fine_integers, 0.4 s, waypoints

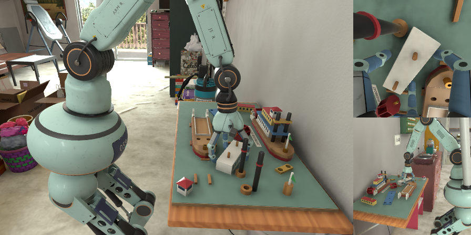R 424 -66 40, 12 -6 -99, -89 44 -14, 93, tips 0 -54 146, 47 27 146, -47 27 146. Base. Camera 316 -703 451, -9 90 -42, 99 11 1
42389,-6621,4018,-16183,26017,-1824,9259,0,-5450,14646,4694,2707,14638,-4694,2708,14639,0,0,0

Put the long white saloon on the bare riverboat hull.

42368,-6655,3927,-16184,26010,-1836,7768,0,-4150,14646,3894,2207,14638,-3894,2208,14639,0,0,0
